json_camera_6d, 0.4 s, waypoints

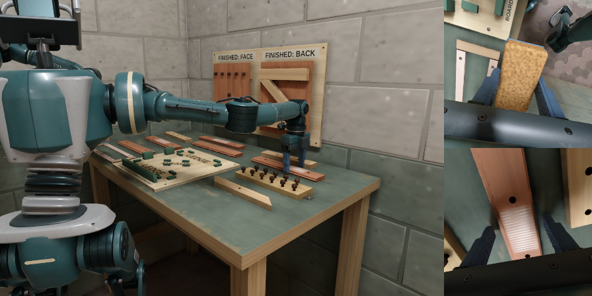R 258 66 1058, 1 97 25, 78 -17 60, 73. L -469 -55 1114, 0 96 27, -72 19 -67, 51. Base. Camera 361, -1 -97 -26
{"right": {"position": [0.258, 0.066, 1.058], "rotation": [-0.622, -0.189, 0.760, 0.783, -0.166, 0.600], "gripper": 0.073}, "left": {"position": [-0.469, -0.055, 1.114], "rotation": [0.697, 0.188, -0.692, -0.717, 0.187, -0.671], "gripper": 0.051}, "base": [0.000, 0.000, 0.000]}

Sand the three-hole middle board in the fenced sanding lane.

{"right": {"position": [0.258, 0.066, 1.058], "rotation": [-0.630, -0.186, 0.754, 0.776, -0.171, 0.607], "gripper": 0.024}, "left": {"position": [-0.468, -0.054, 1.114], "rotation": [0.686, 0.190, -0.703, -0.728, 0.185, -0.660], "gripper": 0.041}, "base": [0.000, 0.000, -0.001]}
